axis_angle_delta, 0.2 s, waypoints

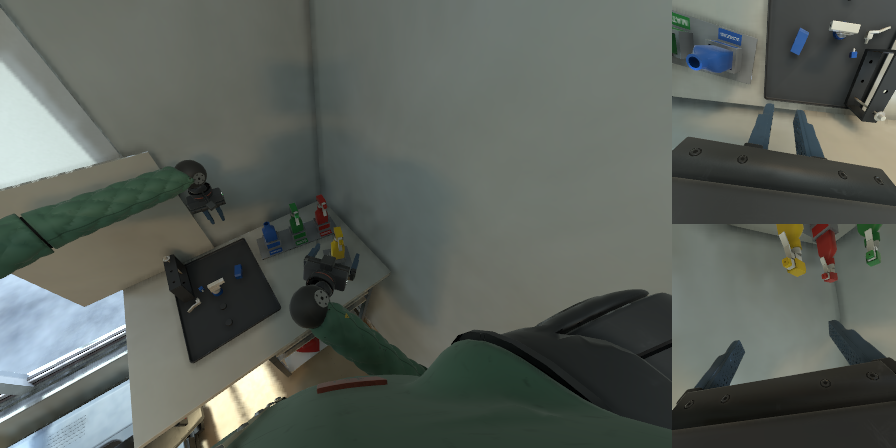R 491 -130 348, 78 -52 -35, 56 83 0, 110. L 826 248 265, 0 0 -100, -21 98 -1, 27. Base. Camera 137 -19 901, 63 -19 -75, -29 -96 0

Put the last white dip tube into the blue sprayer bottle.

right position: 0.0 0.0 0.0; rotation: 0.28 0.80 -0.53 0.6
left position: -0.7 5.9 -0.3; rotation: 0.05 0.03 -1.00 3.1
base: 0.0 0.0 0.0
